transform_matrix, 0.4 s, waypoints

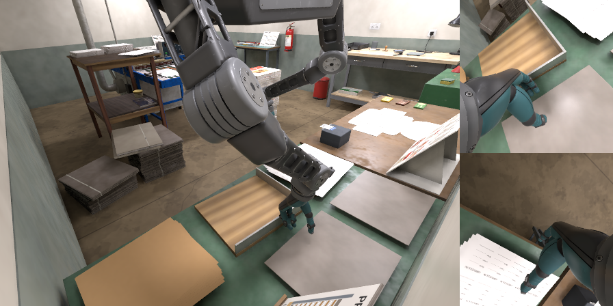R 227 -346 919, -82 -1 -57, 56 -10 -82, 72, tips 15 -12 123, 15 106 124, 6 43 75, -10 41 67. L -177 10 886, -45 1 -89, -89 -1 45, 55, tips 15 -14 124, 24 -83 125, 6 -84 125, -10 -40 65. Base. Camera -438 484 1465, 67 -53 -51, -64 -77 -4
right matrix: 0.043 0.564 -0.825 0.227 0.995 -0.098 -0.015 -0.346 -0.089 -0.820 -0.565 0.919; gripper: 0.072; thumb: 0.015 -0.012 0.123; index: 0.015 0.106 0.124; middle: 0.006 0.043 0.075; ring: -0.010 0.041 0.067
left matrix: 0.009 -0.895 -0.446 -0.177 -1.000 -0.015 0.010 0.010 -0.015 0.446 -0.895 0.886; gripper: 0.055; thumb: 0.015 -0.014 0.124; index: 0.024 -0.083 0.125; middle: 0.006 -0.084 0.125; ring: -0.010 -0.040 0.065
base: 0.000 0.000 0.000

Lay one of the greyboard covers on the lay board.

right matrix: 0.044 0.563 -0.825 0.227 0.995 -0.098 -0.014 -0.346 -0.089 -0.820 -0.565 0.919; index: 0.016 0.106 0.124; ring: -0.010 0.041 0.066
left matrix: 0.012 -0.894 -0.449 -0.177 -1.000 -0.017 0.008 0.009 -0.014 0.449 -0.894 0.873; gripper: 0.060; thumb: 0.015 -0.010 0.124; index: 0.023 -0.085 0.125; ring: -0.010 -0.040 0.066
